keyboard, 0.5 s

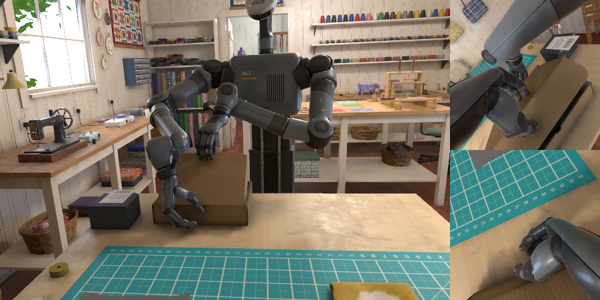R -104 424 921, 77 64 3, -53 67 -52, 27, tips 17 25 124, 25 68 125, 6 68 125, -14 68 121. L -69 297 1140, -3 100 -5, 49 6 87, 49, tips 17 -14 124, 27 -80 125, 6 -80 125, -16 -80 121. Base. Camera 470, -1 24 97, 100 4 0

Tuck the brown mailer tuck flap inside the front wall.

R> d2 w12 L> x1
